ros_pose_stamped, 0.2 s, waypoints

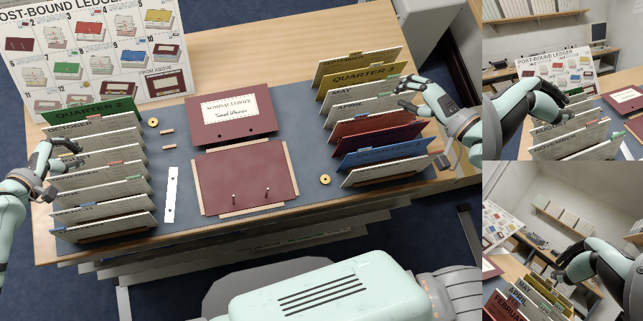R 410 -322 280, 53 40 -75, 77 14 62, 13, tips 13 26 105, 18 52 105, 3 52 105. L 437 336 234, 13 -61 -78, -99 -8 -11, 13, tips 13 -27 105, 18 -52 105, 4 -52 105. Base. Camera 57 90 1132, 32 -8 -95, -21 -98 1
right_pose: {position: {x: 0.4095, y: -0.3218, z: 0.2798}, orientation: {x: 0.558, y: 0.750, z: 0.341, w: 0.100}}
right_gripper: {position: 0.0132}
right_thumb: {thumb_x: 0.0127, thumb_y: 0.0264, thumb_z: 0.1046}
right_index: {index_x: 0.0177, index_y: 0.0521, index_z: 0.1051}
right_middle: {middle_x: 0.0035, middle_y: 0.0523, middle_z: 0.1048}
left_pose: {position: {x: 0.4373, y: 0.3357, z: 0.2338}, orientation: {x: 0.682, y: -0.652, z: 0.275, w: 0.185}}
left_gripper: {position: 0.0129}
left_thumb: {thumb_x: 0.0128, thumb_y: -0.0267, thumb_z: 0.1046}
left_index: {index_x: 0.0177, index_y: -0.0522, index_z: 0.1051}
left_middle: {middle_x: 0.0036, middle_y: -0.0523, middle_z: 0.1049}
base: {forward: 0.0000, left: 0.0000, turn_left: 0.000}

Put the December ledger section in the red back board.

right_pose: {position: {x: 0.3682, y: -0.3314, z: 0.2538}, orientation: {x: 0.624, y: 0.713, z: 0.317, w: -0.037}}
right_gripper: {position: 0.0129}
right_thumb: {thumb_x: 0.0127, thumb_y: 0.0262, thumb_z: 0.1046}
right_index: {index_x: 0.0177, index_y: 0.0523, index_z: 0.1053}
right_middle: {middle_x: 0.0035, middle_y: 0.0523, middle_z: 0.1046}
left_pose: {position: {x: 0.4372, y: 0.3357, z: 0.2339}, orientation: {x: 0.682, y: -0.652, z: 0.275, w: 0.186}}
left_gripper: {position: 0.0133}
left_thumb: {thumb_x: 0.0128, thumb_y: -0.0265, thumb_z: 0.1046}
left_index: {index_x: 0.0177, index_y: -0.0527, index_z: 0.1053}
left_middle: {middle_x: 0.0036, middle_y: -0.0520, middle_z: 0.1050}
base: {forward: 0.0000, left: 0.0002, turn_left: 0.000}
